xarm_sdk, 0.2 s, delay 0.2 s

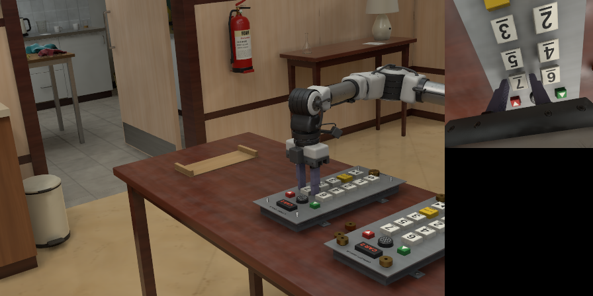R 756 -170 49, -1 0 -100, -25 97 0, 39. Base. Camera 1336 1007 585, -28 -91 -30, -95 32 -8
arm.set_servo_cartesian([755.9, -169.7, 49.1, 179.8, -0.3, -165.7])
arm.set_gripper_position(301)
base.move(0.0, 0.0, 0.0)

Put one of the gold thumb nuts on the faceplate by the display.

arm.set_servo_cartesian([755.3, -166.1, 75.8, 179.8, -0.3, -164.2])
arm.set_gripper_position(324)
